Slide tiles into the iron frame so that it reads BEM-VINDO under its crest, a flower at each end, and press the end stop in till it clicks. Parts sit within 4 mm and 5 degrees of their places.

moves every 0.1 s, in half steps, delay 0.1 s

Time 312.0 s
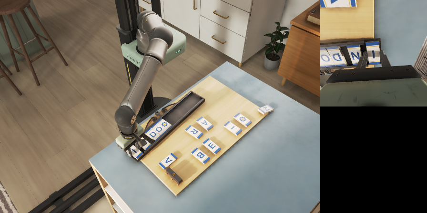C549 R451768422500600500430500428045e486684502

R500500500
R502500500
R508498508
R518498518
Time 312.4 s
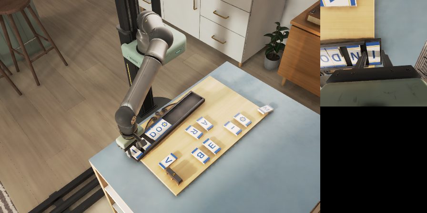C549 R451769423500600500430500428043e486684502

R533498534
R543500545
R538500539
R524500528
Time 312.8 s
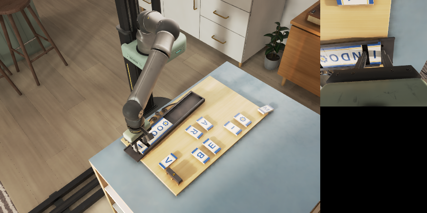C549 R459769430500600499430500428043e493678507

R513500515
hold
hold
hold
R503476497500490500509
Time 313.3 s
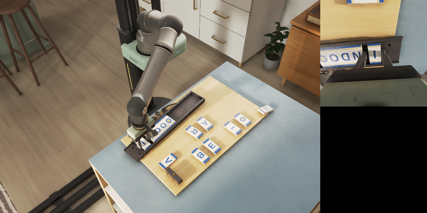C549 R461769433500600500430500428043e496675509

R510454490500476500500
R531454472500446500500
R551470456502418500500e494512490
R556484451500406502500e493522484
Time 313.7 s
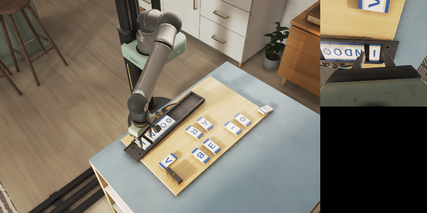C549 R464761430500600500447500415052e495673510

R554494453500404500500e487528483
R554500451500402500500
R556504451500404500500
R553510455500416498500
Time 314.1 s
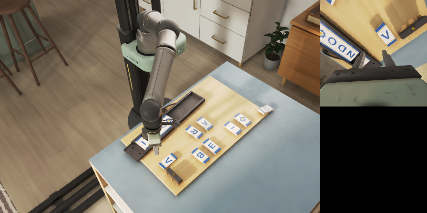C549 R476759419499600500518500402052e492679506

R546516459500432498500
R528520474500458500500
R515520489498480500500
R505512497
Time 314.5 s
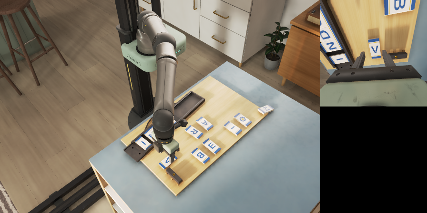C549 R486762411499600501564501423052e489691500

hold
R500500500500500500500
hold
R498504500
R498520498
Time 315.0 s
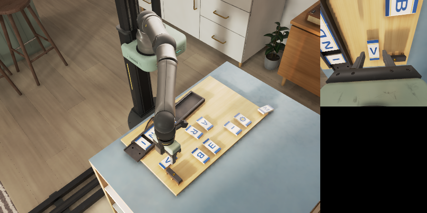C549 R487764410500600500567500425052e489692500

R500534498500498500500
R500530498
R500518500
hold
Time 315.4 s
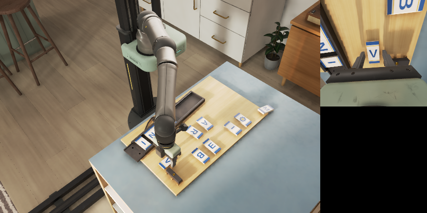C549 R487769410500600500567500426052e489695499

hold
hold
R500500500500500500473
hold
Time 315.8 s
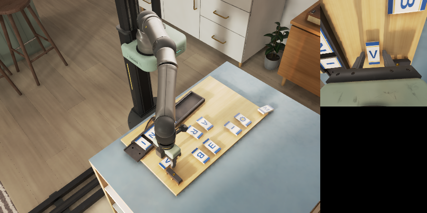C549 R487770410500600500567500426052e489695499

hold
hold
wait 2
R498476502500492500500
R489454504500478500500
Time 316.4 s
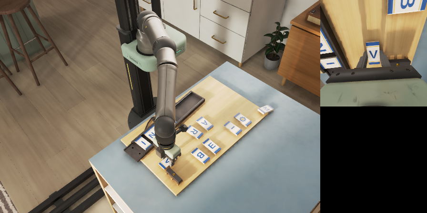C549 R487770410500600500568500426035e489695499

R464448513500450500500
R440460519500422500500
R429474523500410500500
R429488523502408500500
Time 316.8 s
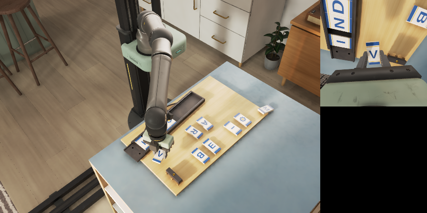C549 R477760413500600499593500463035e486685502

R431498524502406500500e467466509
R429502523500406500500
R427506525500406500500
R427512525500412500500
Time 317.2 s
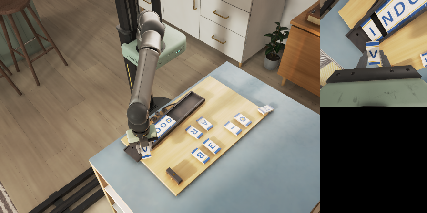C549 R462760419500600500594500533035e478676504

R445522518500432500500
R464528513500454500500
R485526505500476500500
R496518501500492502500
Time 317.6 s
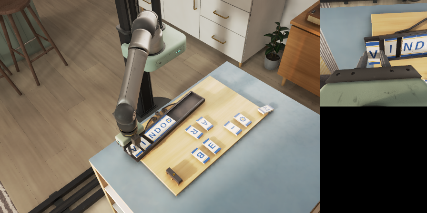C549 R451765422500600500571500571035e469673505

R502510500
hold
hold
R500500500
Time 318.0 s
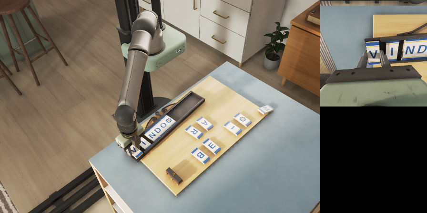C549 R451767422500600500569500572035e469674504

R500502500
R500508500
R500514500500500500510
R500512500500500500508
R502504502
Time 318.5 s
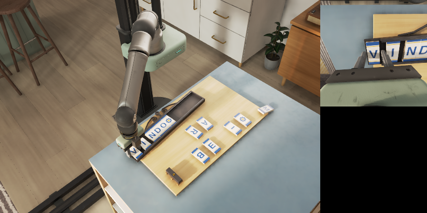C549 R451769422500600500569500572045e469675504

R508500510
R518498518
R533498534
R543500545
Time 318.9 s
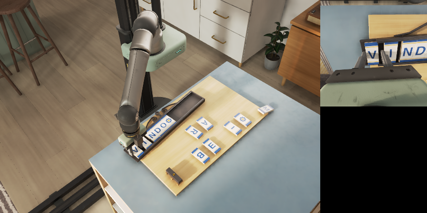C549 R454769425500600500570500572043e470673505

R538500539
R526500528
hold
R503500505
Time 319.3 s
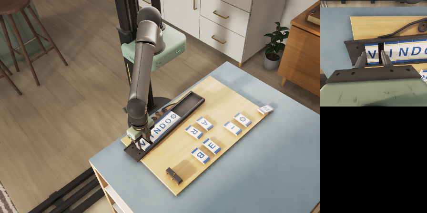C549 R461769433500600500569500572043e475665510

R500500500
hold
hold
R504476501500500500510
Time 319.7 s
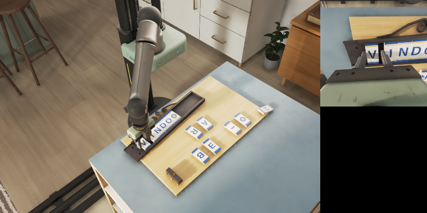C549 R461769433500600500569500572043e475665510

R514454503
R545454508
R577470513e544482522
R597484516500502500500
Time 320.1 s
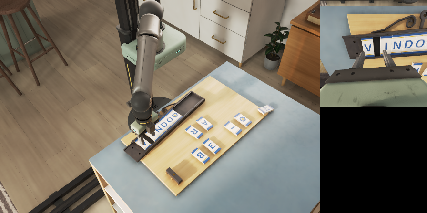C549 R468761434500600500570500572053e478661513

R600492518500504500500
R601498516
R603500517500502500500
R602502519
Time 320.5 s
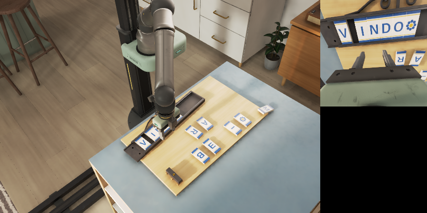C549 R490759437500600500571501571053e489659518

R602500519500502498500
R601500516500504498500
R601500516
R602500519500502500500
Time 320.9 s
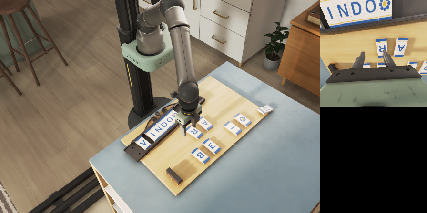C549 R513759441500600500573500569053e499660521

R602500519500502500500
R603500517500502500500
R601502516500502500500
R601502516500502500500
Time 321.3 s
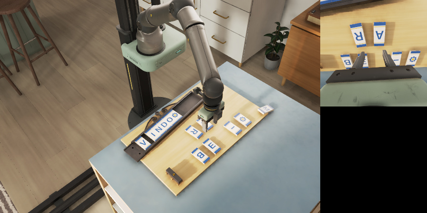C549 R535759445500600500574500568053e509663523

R598504518
R585510515
R565514510500502500500
R538520506
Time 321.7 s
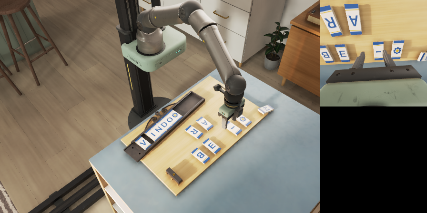C549 R555761448499600500574500567053e518670525

R516520503e514514501
R504512501500500498500e508506502
hold
hold
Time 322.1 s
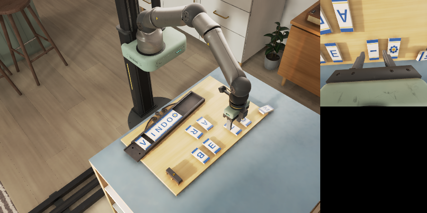C549 R559764449500600500575500566053e521674525

hold
R500518500
R500534500
R500532500
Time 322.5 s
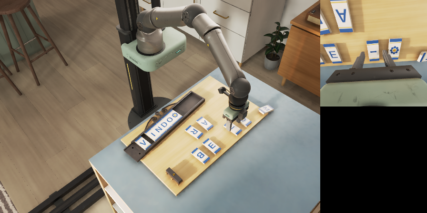C549 R559767449500600500575500566053e522674524

R500518500
hold
hold
R500500500500500500472
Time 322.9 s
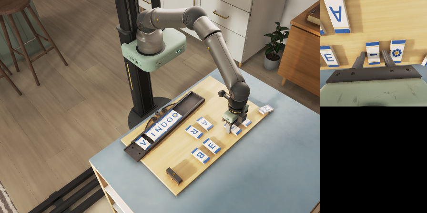C549 R559770449500600500575500566053e522676524

hold
hold
hold
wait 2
R496474499
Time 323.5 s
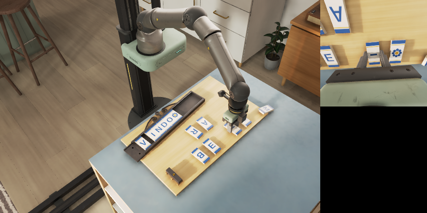C549 R559770449500600500575500566035e522676524

R486452497
R454448488500498500500
R420460480
R403476474500498500500
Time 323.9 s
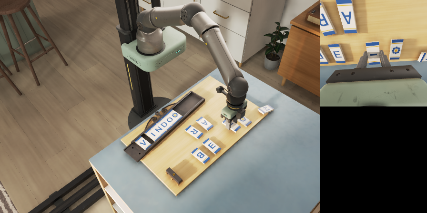C549 R554763448500600500574500567035e519671524

R397490475
R395498473500498500500
R395498473
R395500474500498500500
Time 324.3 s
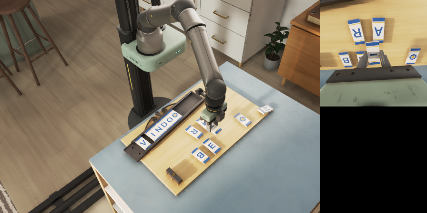C549 R532759442500600500573500568035e508665522

R395500474
R395500473500498502500
R395500473
R395500473500498500500e457504480
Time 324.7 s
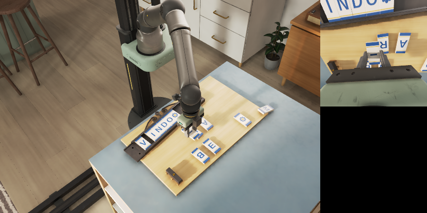C549 R509759437500600500572500569035e498663518

R393500474500496500500
R395500474
R395500473
R395500473500498500500
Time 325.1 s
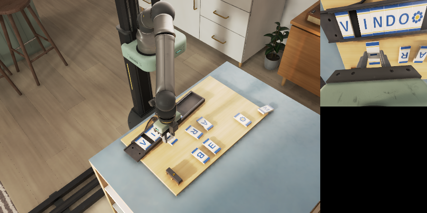C549 R485759431500600500571500571035e487664514

R395500473
R395504473
R403512476500498502500
R428522482
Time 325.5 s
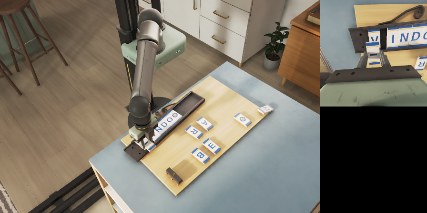C549 R462760425500600500570500571035e475668508

R456530488
R481528494
R494520499
R500512500
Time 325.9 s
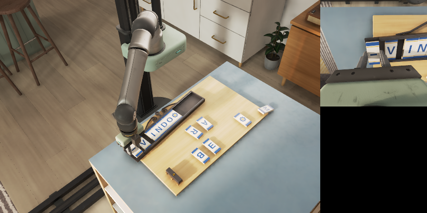C549 R451765422499600500570500572035e469674505

hold
hold
hold
R502506500
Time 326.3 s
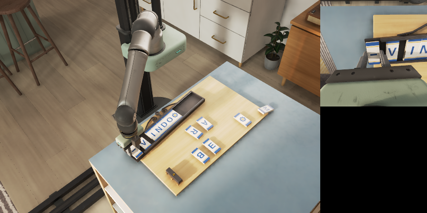C549 R451767422499600500570501572035e469674504

R502514500500500498510
R500512500500500498508
R498504500500500500500
hold
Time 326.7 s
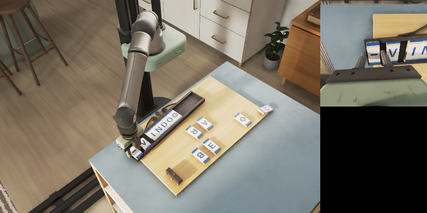C549 R451769422500600500570500572043e469675504

R502500502
R508498510
R518498518
R533498534
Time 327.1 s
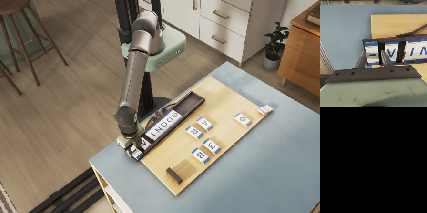C549 R452769424500600500570500572043e469674504

R543500545
R538500539
R526500528
R513500515
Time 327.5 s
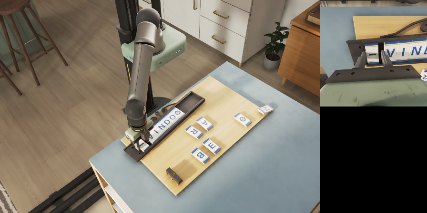C549 R460769432500600500569500572043e474667509

hold
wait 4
R498500500
hold
hold
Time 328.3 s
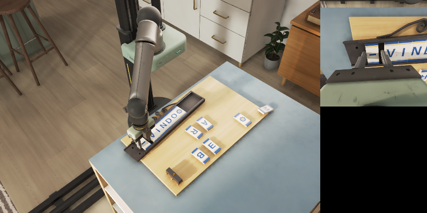C549 R461769433500600500569500572043e475665510

hold
R504476501500502500509e510490508
R514454503498506500500
R548454515498514502500
R578468526500522502500
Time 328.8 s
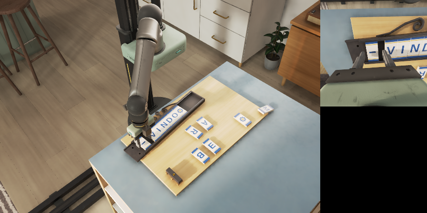C549 R462764433500600499571501570052e477663512

R598484528497528503500
R598494530495532503500
R600498530495534503500
R598498530497534503500
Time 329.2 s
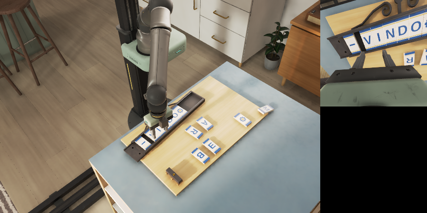C549 R482759439498600497584504555052e489657520

R596502530495534503500
R592502529495536503500
R590500528496536501500
R588500526494536501500
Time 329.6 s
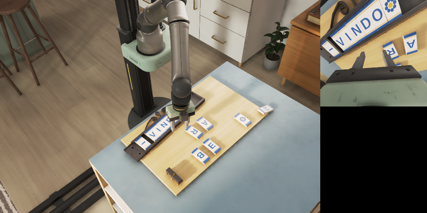C549 R503759445494600495595507530052e503656527

R585500525494536501500
R584500527494534501500e560514536
R585500525494534501500e560516536
R585500525494536501500
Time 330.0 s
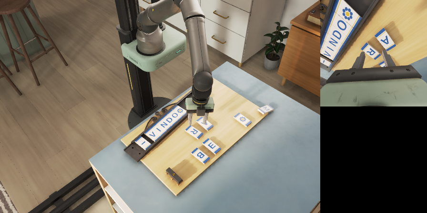C549 R522759451492599492600509503052e515658534

R581500524492536500500
R583500525492534500500
R584500527492534500500
R585500525492536500500
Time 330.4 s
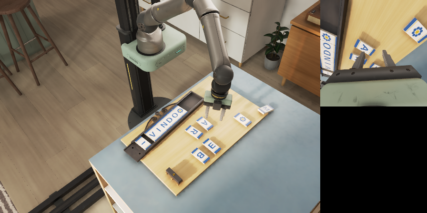C549 R540759456488599489597509476052e527662541

R586500527492536500500
R588500528492534500500
R590500528492534498500
R592500527490534498500
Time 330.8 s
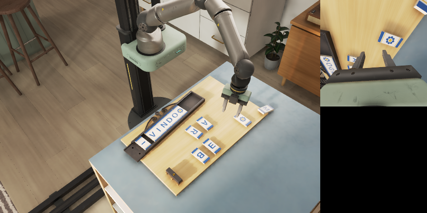C549 R559759462485598487587507450052e537668548

R596502530490534498500
R600502530490534498500
R600502530490532498500
R598504530492528498500
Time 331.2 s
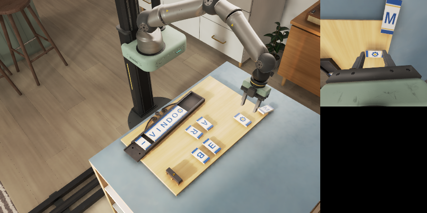C549 R580759468482597484571501429052e545679552

R584510527494522499500
R565516519494516499500
R539522511497510497500
R516522503498506498500
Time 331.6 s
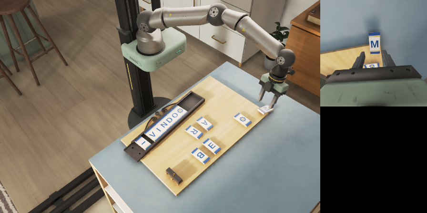C549 R599761474480596482557497418052e550693550

R502514500
hold
hold
hold
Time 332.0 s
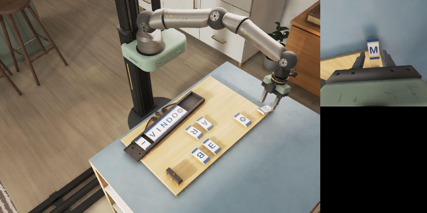C549 R601764474480596482555496417052e551695550

hold
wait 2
R498520498
R497536495
R495534493502498502500
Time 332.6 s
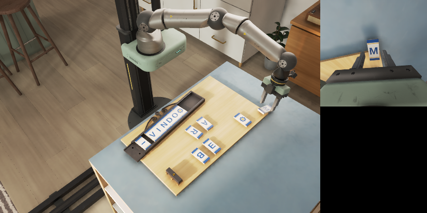C549 R601767474480596482555496417052e551696549

R497518495
R498508498500500500500
hold
hold
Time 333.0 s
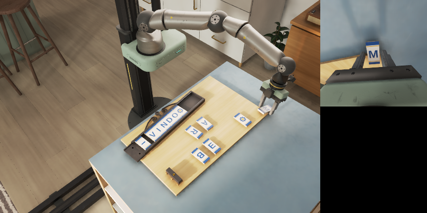C549 R600771473479596482555496417052e551699548

R500500500500500500473
hold
hold
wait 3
R498476500500498500500
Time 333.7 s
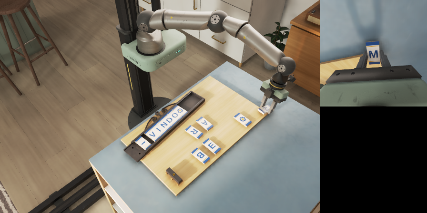C549 R600771473479596482555496417035e551699548

R488452497502494500500
R460444487504486501500e490446516
R430456474506480501500
R413472468508476502500
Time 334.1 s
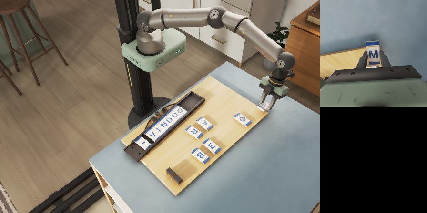C549 R596763472480596482560498420035e550692550

R405488466508474502500
R401498466508472502500
R401498466508470502500
R401498466510468502500
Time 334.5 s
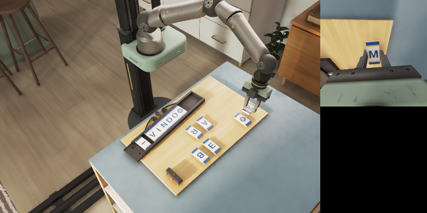C549 R576759465483597484575502434035e543677550

R401500466510468502500
R403500466510466502500e459466470
R407500467508466502500e459470470
R409500467508466500500e454472467
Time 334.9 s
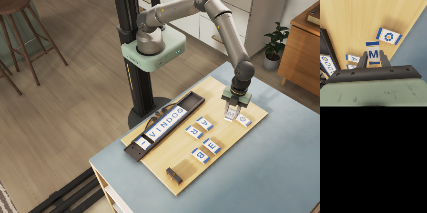C549 R554759457485598487589507455035e534668544

R409500467508466500500
R411498468508464500500
R411498468508464500500
R410500470508466500500
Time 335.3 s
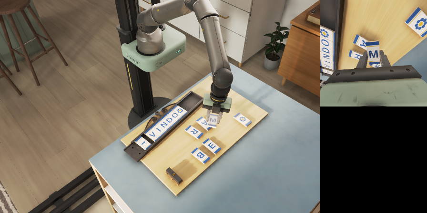C549 R534759451489599490598509480035e524663537

R413500468506466499500
R411500468506464499500
R409500467506464499500
R409500467507466497500
